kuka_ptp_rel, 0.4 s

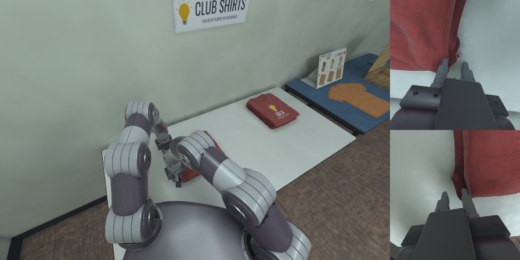R joints -54 49 26 79 0 25 18, 317 159 47, 0 0 -100, 59 -80 0, 31. L joints 10 47 30 78 0 25 -154, 478 264 45, 0 -1 -100, -59 81 0, 31. Torso joints 728. Base. Camera 19 14 840, 64 9 -77, 15 -99 0

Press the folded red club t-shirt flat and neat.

R: PTP_REL {A1 0.09, A2 -5.96, A3 -0.16, A4 4.11, A5 -0.35, A6 2.10, A7 0.24}
R: GRIP(46.3)
L: PTP_REL {A1 0.18, A2 -3.84, A3 -1.66, A4 1.33, A5 -0.20, A6 4.12, A7 0.00}
L: GRIP(46.4)
